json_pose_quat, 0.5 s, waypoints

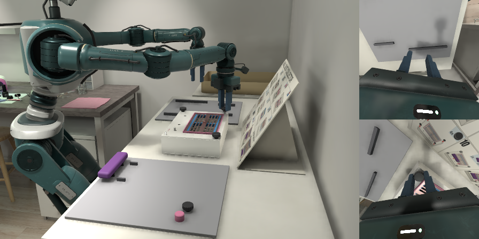R 623 -162 94, 1 0 -100, 42 -91 0, 25. L 606 188 132, 0 0 -100, -73 68 0, 36. Base. Camera 208 -1338 462, 19 93 -32, 98 -20 -2
{"right": {"position": [0.623, -0.162, 0.094], "rotation": [0.001, -0.976, -0.217, -0.004], "gripper": 0.025}, "left": {"position": [0.606, 0.188, 0.132], "rotation": [0.001, 0.401, -0.916, 0.001], "gripper": 0.036}, "base": [0.000, 0.000, 0.000]}

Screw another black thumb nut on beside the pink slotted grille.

{"right": {"position": [0.623, -0.162, 0.090], "gripper": 0.000}, "left": {"position": [0.606, 0.188, 0.131]}}
